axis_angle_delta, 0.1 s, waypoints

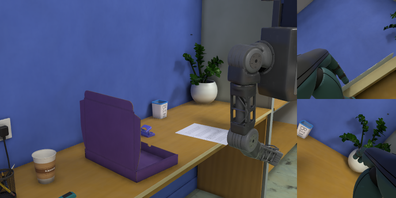R 485 -291 992, 25 5 -97, 95 21 25, 96, tips 15 -37 106, 21 130 107, 4 131 108, -12 130 104. L 353 -6 744, 86 38 -33, -31 -12 -94, 16, tips 15 -25 124, 15 -69 125, 6 -43 74, -10 -40 66. Base. Camera -901 1185 1374, 85 -47 -24, -49 -87 -1

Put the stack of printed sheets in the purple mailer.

right position: 0.0 0.0 0.1; thumb: 0.0 0.0 0.0; middle: 0.0 -0.1 0.0; ring: 0.0 0.0 0.0
left position: 0.0 0.0 0.0; gripper: 1.0; thumb: 0.0 -0.5 0.0; index: 0.0 0.5 0.0; middle: 0.0 0.0 0.0; ring: 0.0 0.0 0.0
base: 0.0 0.0 0.0
